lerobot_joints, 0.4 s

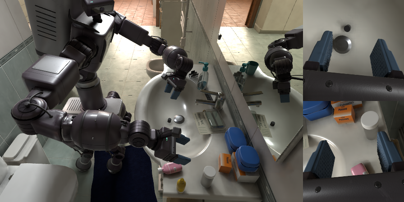R joints -16 83 28 100 -101 21 12, 608 -639 991, 89 -1 -46, -5 -100 -9, 68. L joints 88 6 -52 69 81 -93 99, 578 -214 903, -35 -27 -90, -45 89 -9, 60. Torso joints 160. Camera 517 -1034 1557, -4 75 -65, 100 5 -1
{"right_j1.pos": -16.3, "right_j2.pos": 83.1, "right_j3.pos": 28.2, "right_j4.pos": 99.8, "right_j5.pos": -100.6, "right_j6.pos": 20.6, "right_j7.pos": 12.2, "right_grip.pos": 72, "left_j1.pos": 87.8, "left_j2.pos": 6.1, "left_j3.pos": -51.8, "left_j4.pos": 69.0, "left_j5.pos": 81.1, "left_j6.pos": -93.3, "left_j7.pos": 99.4, "left_grip.pos": 64, "t1.pos": 159.7}

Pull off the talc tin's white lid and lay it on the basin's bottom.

{"right_j1.pos": -1.4, "right_j2.pos": 80.9, "right_j3.pos": 19.5, "right_j4.pos": 103.3, "right_j5.pos": -132.6, "right_j6.pos": 40.9, "right_j7.pos": 46.7, "right_grip.pos": 72, "left_j1.pos": 90.1, "left_j2.pos": 3.9, "left_j3.pos": -43.9, "left_j4.pos": 64.3, "left_j5.pos": 88.8, "left_j6.pos": -95.3, "left_j7.pos": 102.5, "left_grip.pos": 64, "t1.pos": 159.5}
